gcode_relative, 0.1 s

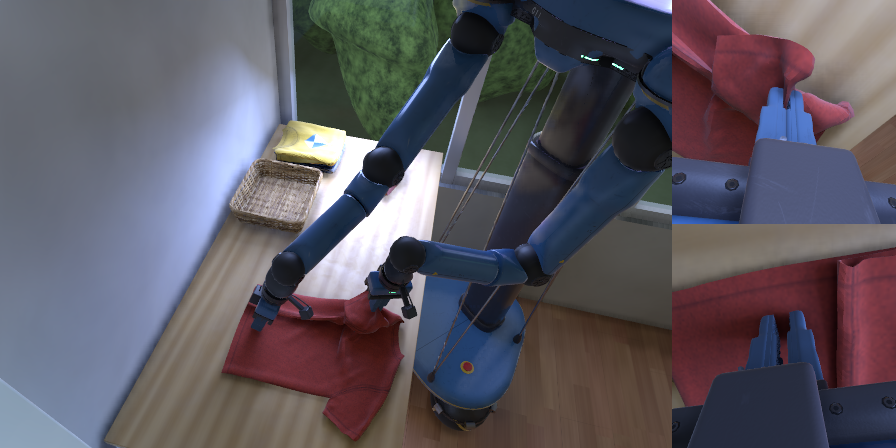R 728 -107 20, 36 -13 -92, -68 -71 -17, 11. L 471 27 79, 13 -15 -98, -92 36 -18, 4. Base. Camera 883 456 1036, -37 -55 -75, -85 52 3

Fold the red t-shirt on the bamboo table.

T1 G91 G1 X0.0 Y0.0 Z0.0 A0.0 B0.0 C0.0 S11.5
T2 G91 G1 X-0.3 Y-0.1 Z-1.1 A0.0 B0.0 C0.0 S0.8
